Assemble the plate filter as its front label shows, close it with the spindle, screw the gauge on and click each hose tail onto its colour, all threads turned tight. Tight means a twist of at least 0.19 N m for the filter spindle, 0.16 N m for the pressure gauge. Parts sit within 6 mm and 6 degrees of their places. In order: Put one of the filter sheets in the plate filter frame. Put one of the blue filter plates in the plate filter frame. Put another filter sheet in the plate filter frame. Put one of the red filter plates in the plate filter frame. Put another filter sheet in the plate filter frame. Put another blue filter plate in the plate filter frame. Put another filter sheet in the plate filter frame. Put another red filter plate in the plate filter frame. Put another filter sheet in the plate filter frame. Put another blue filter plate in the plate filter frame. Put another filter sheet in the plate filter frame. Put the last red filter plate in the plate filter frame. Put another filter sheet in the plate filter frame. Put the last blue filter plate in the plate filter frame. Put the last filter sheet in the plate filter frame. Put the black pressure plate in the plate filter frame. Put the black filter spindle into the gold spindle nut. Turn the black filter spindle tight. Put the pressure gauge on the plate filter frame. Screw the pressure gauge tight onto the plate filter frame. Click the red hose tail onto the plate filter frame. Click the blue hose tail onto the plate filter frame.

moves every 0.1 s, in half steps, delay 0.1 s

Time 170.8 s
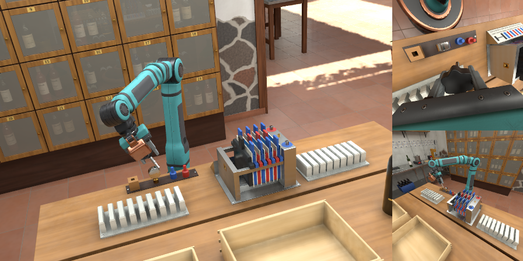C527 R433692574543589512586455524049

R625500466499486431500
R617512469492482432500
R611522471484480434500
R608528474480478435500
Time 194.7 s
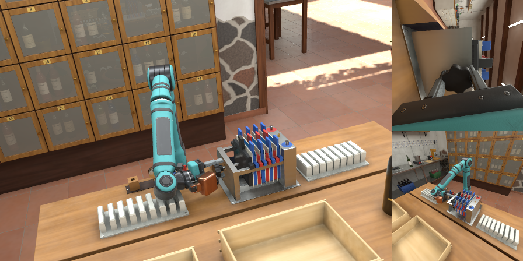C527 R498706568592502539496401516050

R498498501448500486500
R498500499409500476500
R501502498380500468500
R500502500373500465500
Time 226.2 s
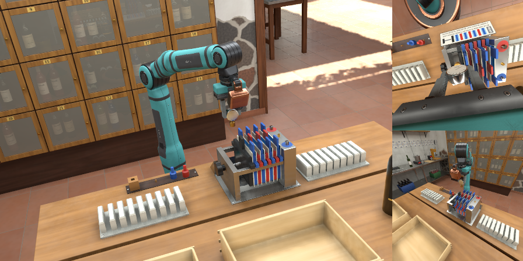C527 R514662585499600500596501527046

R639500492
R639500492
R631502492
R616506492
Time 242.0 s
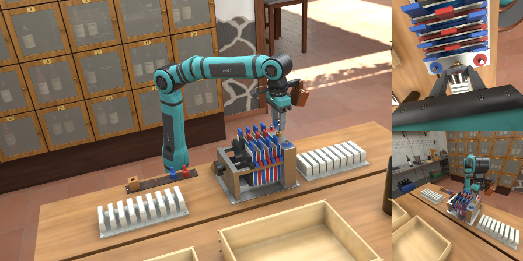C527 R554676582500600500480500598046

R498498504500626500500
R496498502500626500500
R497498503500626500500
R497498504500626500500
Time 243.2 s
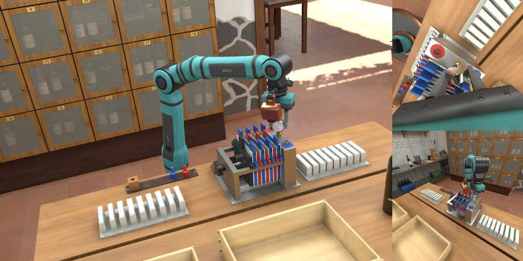C527 R554677582500600500589500455046

R498498504500626500500
R497498503500626500500
R498498503500626500500
R499498504500626500500
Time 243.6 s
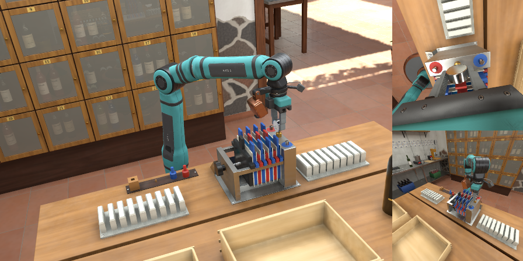C527 R553677582500600500522500403046

R498498502500618500500
R498498502500582500500
hold
R499498503500510500500
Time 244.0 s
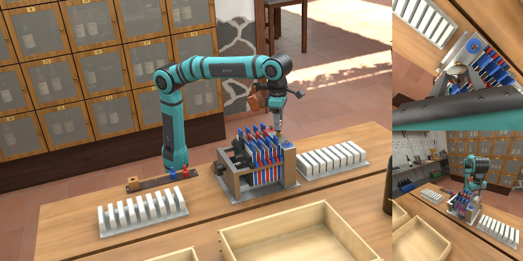C527 R554677582500600500460500408046

hold
hold
R499498503500496500518
R499498503500486500500
R496498502500450500500
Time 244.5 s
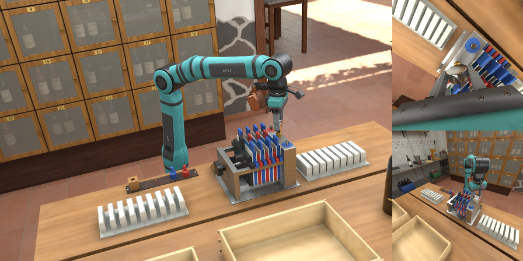C527 R554677582500600500459500409057

R496496502500412500500
R496496501500384500500
R498496502500376500500
R498498502500374500500
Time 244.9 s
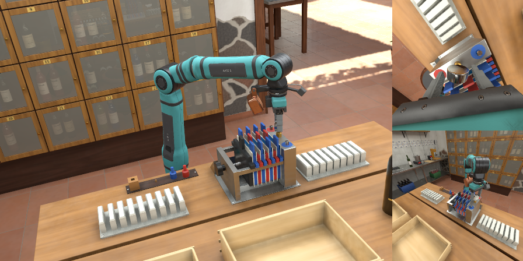C527 R554677582500600500492500400064

R497498504500374500500
R497498503500374500500
R498498503501374498500
R499496501500374497500
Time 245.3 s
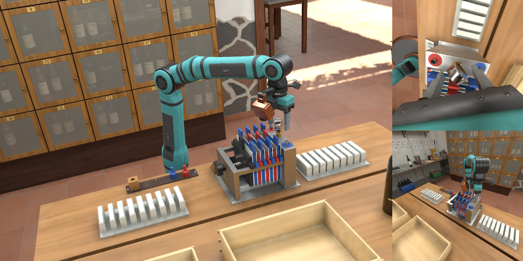C527 R554677582500600500564501424064

R498496501499374498500
R496496501499376498500
R496498503500376500500
R498498502500376500500
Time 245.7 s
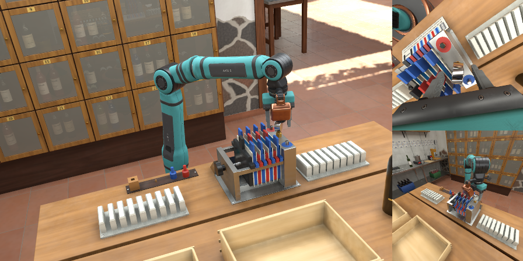C527 R554677582500600500600500491064

R498498502500374500500
R499496502500374500500
R496498502501374498500
R497498503500374497500
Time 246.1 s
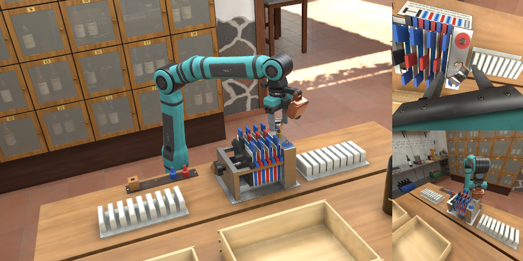C527 R554677582499600500577500563064

R497498502499374498500
R499496503499374498500
R498496502500374500500
R498496502500376500500
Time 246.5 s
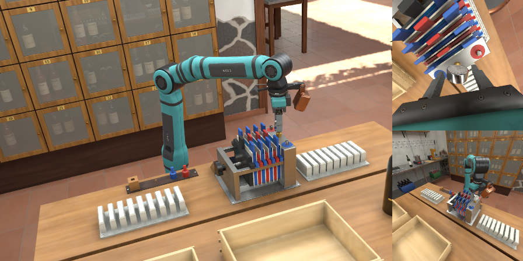C527 R554677582500600500500500600064

R498498502500376500500
R497498501500374500500
R497498501500380500500
R497496503500418500500
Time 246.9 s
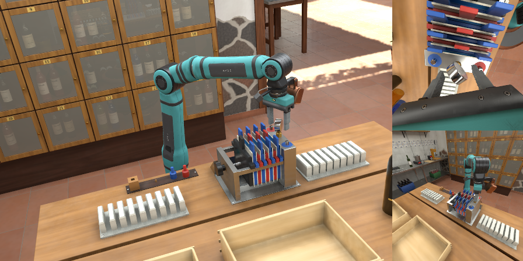C527 R554677582500600500430500572064

R497496502500460500500
hold
hold
hold
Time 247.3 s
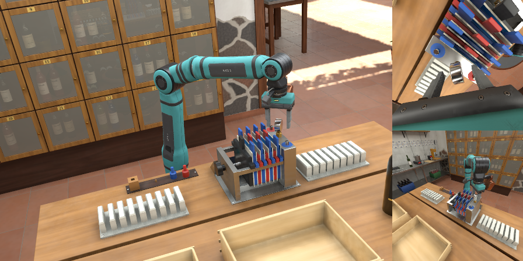C527 R553677582500600500409500542064

R499498503500504500460
R499498503500514500460
R499498503500550500460
R497498504500590500464
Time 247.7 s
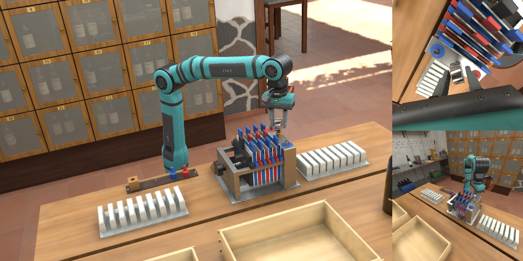C527 R554677582500600500410500544036

R497498502500616500500
R497498503500624500500
R497498503500626500500
R496498503500626500500
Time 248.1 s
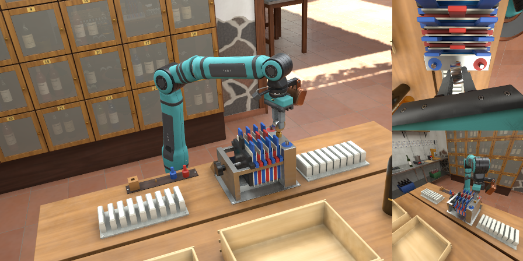C527 R554677582500600500452500588021

R497498503500626500500
R498498502500626500500
R496498502500626500500
R497498503500626500500
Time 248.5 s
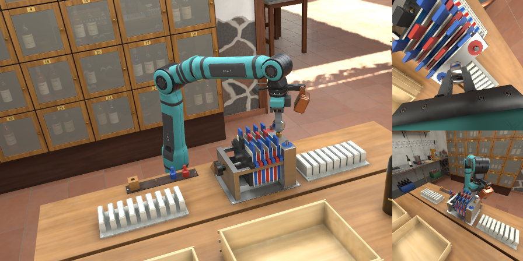C527 R554677582500600500528500596021

R497498504500626500500
R497498503500626500500
R497498503500626500500
R498498504500626500500
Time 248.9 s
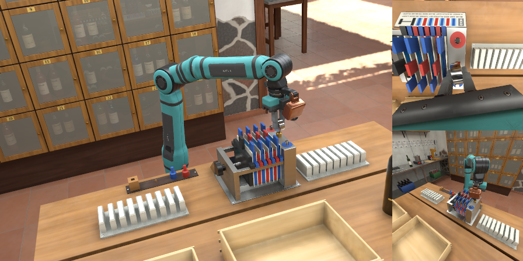C527 R554677582500600500592500540021

R497498503500626500500
R498498504500624500500
R498498504500624500500
R499498502500626500500
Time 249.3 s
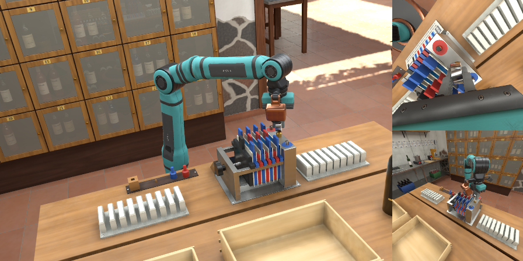C527 R554677582500600500596500473021

R497498504500626500500
R498498504500626500500
R497498503500626500500
R498498503500626500500
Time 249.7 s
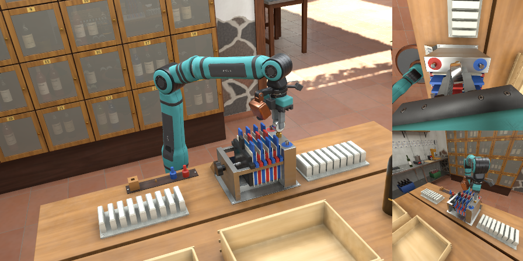C527 R553677582500600500541500409021

R499498504500626500500
R500498504500618500500
R498498502500582500500
R499496502500540500500
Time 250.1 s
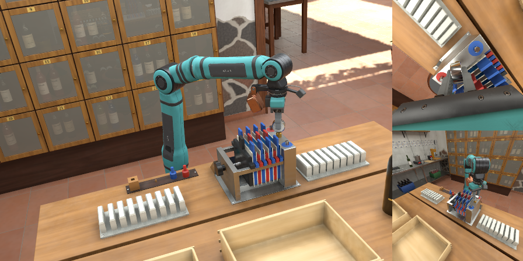C527 R553677582500600500467500406021

hold
hold
hold
R499496503500496500540
R499496503500486500540
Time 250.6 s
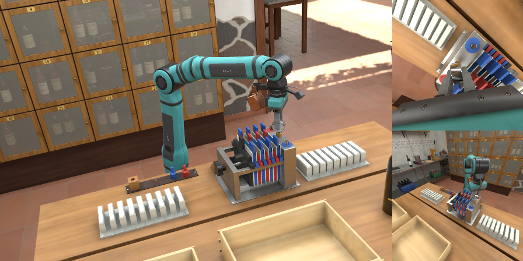C527 R553677582500600500458500409021

R499496503500450500540
R496498502500412500521
R496498501500384500500
R496498503500376500500
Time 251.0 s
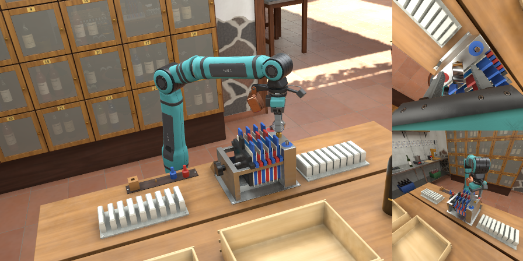C527 R554677582500600500482500402064

R498498502500374500500
R500498502500374498500
R499496502501374498500
R498496503500376500500
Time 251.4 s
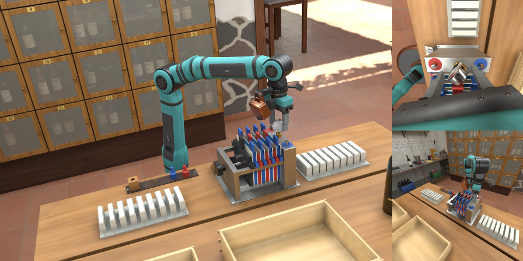C527 R554677582500600500548500412064

R497496503500376500500
R497498502499376498500
R496498502499374498500
R496498503500374498500
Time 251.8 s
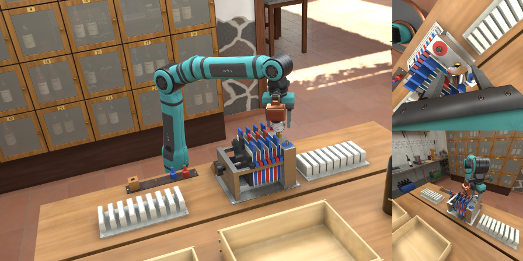C527 R554677582500600501598500480064

R498496502500374500500
R498498502500376500500
R497498501500376500500
R498498503500382500500
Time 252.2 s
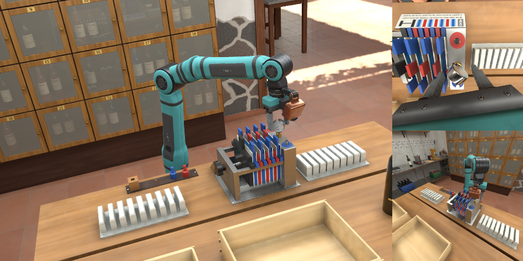C527 R554677582500600500588500547064

R499496501499418499500
R498496501499460498500
hold
hold
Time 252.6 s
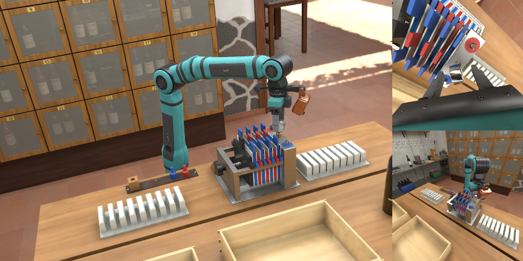C527 R554677582500600500542500591064

hold
R497498503500504500460
R497498504500514500460
R497498504500546500460
R498496501500580500464
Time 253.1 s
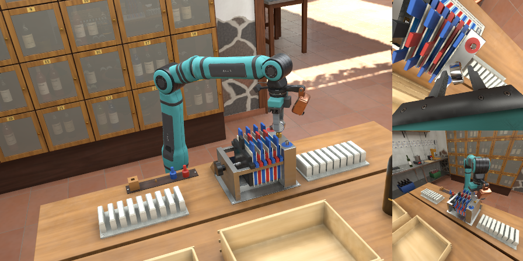C527 R554677582500600500544500590036

R499496503500606500500
R498496501500614500500
R499496501500614500500
R499496502500614500500
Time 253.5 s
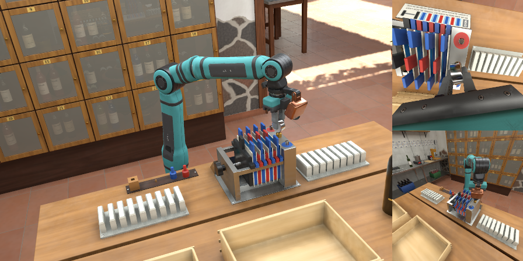C527 R554677582500600500585500552021

R499498502500614500500
R498498502500614500500
R498498502500614500500
R498498502500614500500
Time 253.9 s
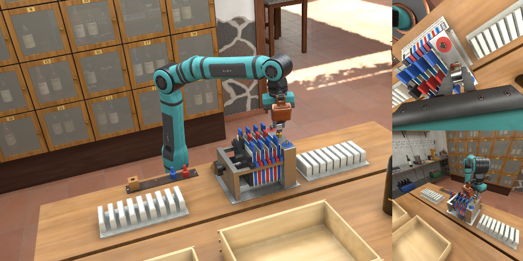C527 R554677582500600500599500484021

R499498503500614500500
R497498502500610500500
R497498503500590500500
R497496503500564500500
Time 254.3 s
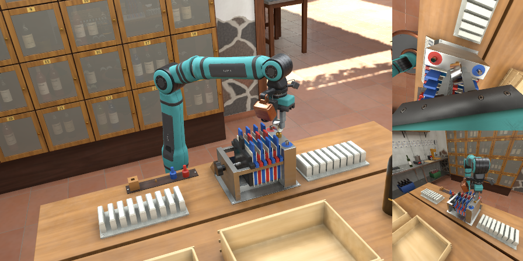C527 R554677582500600500565500424021

R498496503500546500500
R496496503500538500500
R497496503500528500500
hold
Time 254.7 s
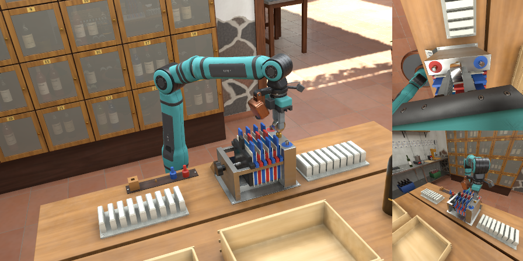C527 R554677582500600500538500408021

hold
hold
R497496503500500500515
hold
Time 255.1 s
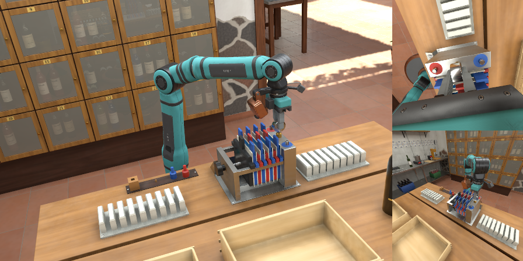C527 R554677582500600500530500405021

hold
hold
R497496501
R497480501
R497458501
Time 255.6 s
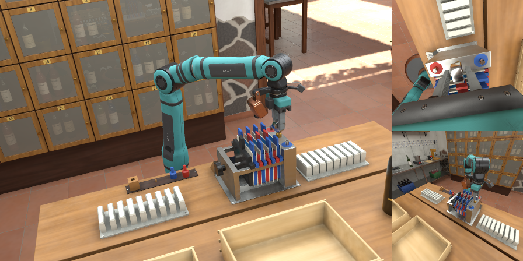C527 R554677582500600500530500405036

R493436502500498500500
R486430504500494500500
R464444508500480500500
R442468511500466500500
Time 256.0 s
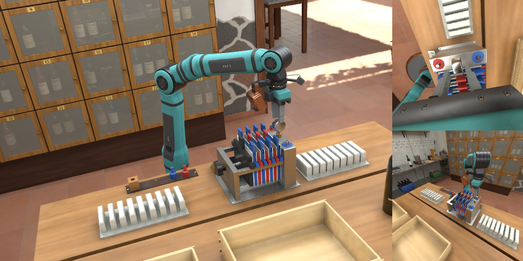C527 R553668582500600500531500405036

R411488517500450500500
R390500518500438500500
R377506524500430500500
R372508523500426500500
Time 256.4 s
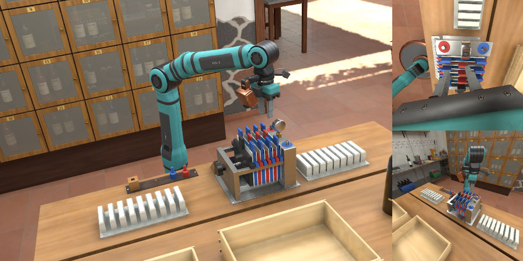C527 R540665584500600500555500417036

R371508523500424500500
R369506522500424500500
R371510521500426500500
R372516522498430501500
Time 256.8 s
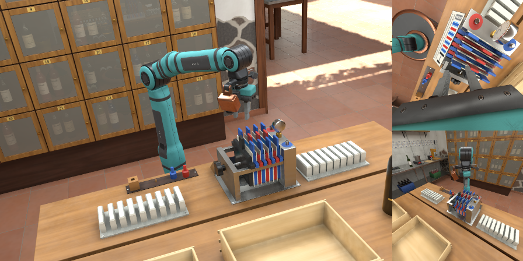C527 R517666588500600501587500451036

R376530521498436501500
R379540520498442501500
R385554517500452500500
R391564516498458500500
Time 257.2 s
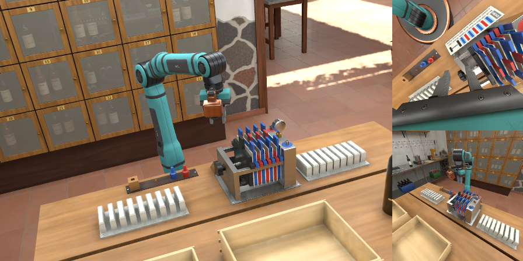C527 R495671591500600501599500489036

R398574516498466502500
R402580514498470502500
R405584512500474502500
R408586511500476500500
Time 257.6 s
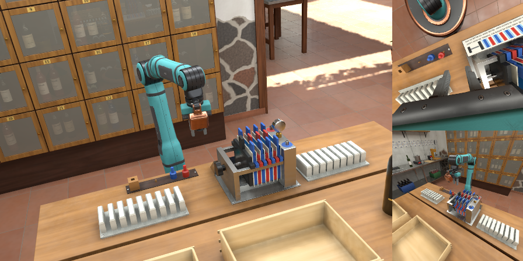C527 R476684594500600500599500513036

R421590509500482500500
R440590506500486502500
R463578501
R480560499
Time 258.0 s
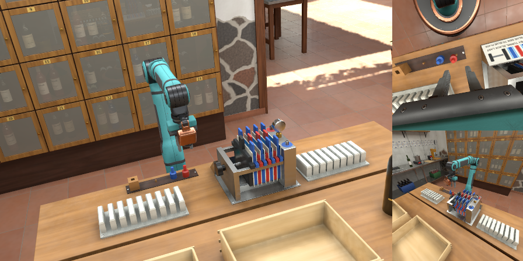C527 R461700595501600501597499525036

R492532500
hold
R499500502498500499500
hold
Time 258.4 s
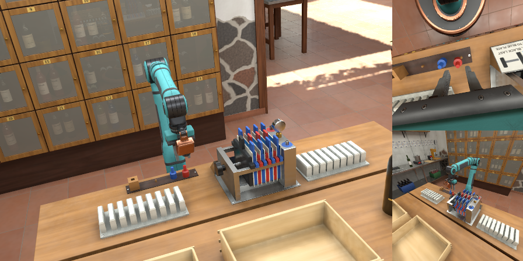C527 R459708595500600501596500526036

hold
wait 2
R501498502
R504500501
hold
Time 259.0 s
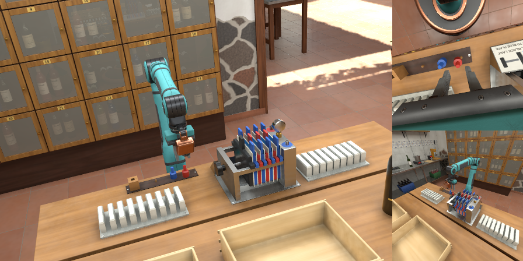C527 R459708595500600500596500526036

hold
R499498502
hold
hold
R499516502500500500497
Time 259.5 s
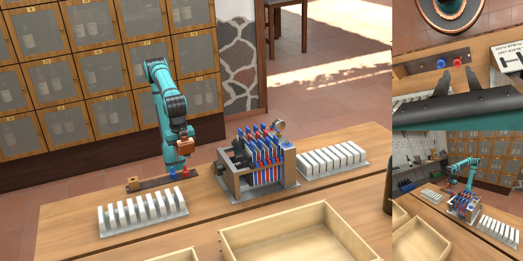C527 R459709595500600500596500526036

R498534499
R498552499
R498554499
R499552502
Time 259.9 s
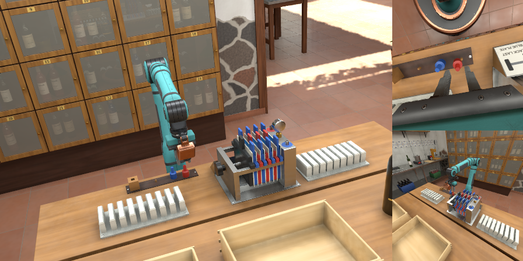C527 R459715595500600500596500526033

R499544502
R499528502
hold
hold
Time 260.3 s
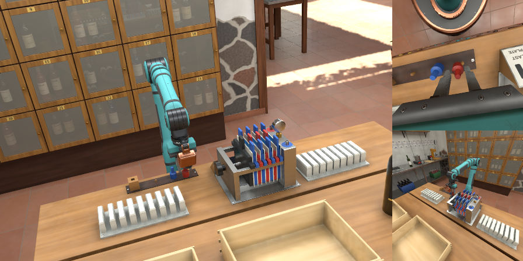C527 R459723595500600500596500526033

hold
R499498502500500500467
hold
hold
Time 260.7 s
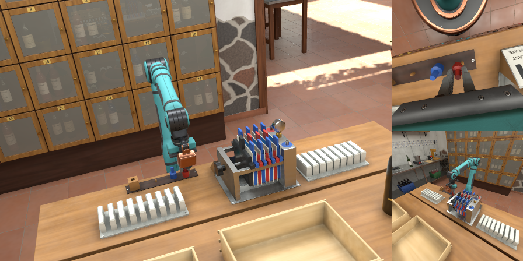C527 R459723595500600500596500526020

hold
R501494502
R501478502
R501456502
R504424501500498500500
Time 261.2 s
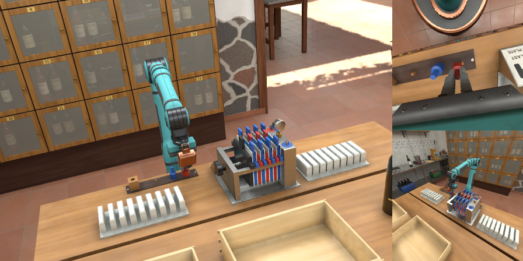C527 R459721595500600500596500526012

R512398501500494500500
R534386499500486500500
R554386499500476500500
R574390498500468500500
